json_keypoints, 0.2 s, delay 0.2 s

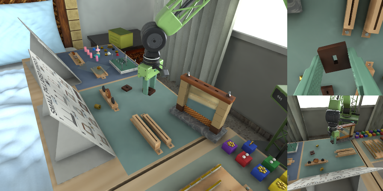R 884 18 118, 0 0 -100, 64 77 0, 40. Base. Camera 957 686 585, -6 -80 -59, -100 4 4
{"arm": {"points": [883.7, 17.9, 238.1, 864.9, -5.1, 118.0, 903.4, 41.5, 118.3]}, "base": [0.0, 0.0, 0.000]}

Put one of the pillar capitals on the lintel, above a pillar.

{"arm": {"points": [819.3, 35.4, 307.9, 800.3, 17.9, 188.0, 836.5, 53.7, 187.9]}}
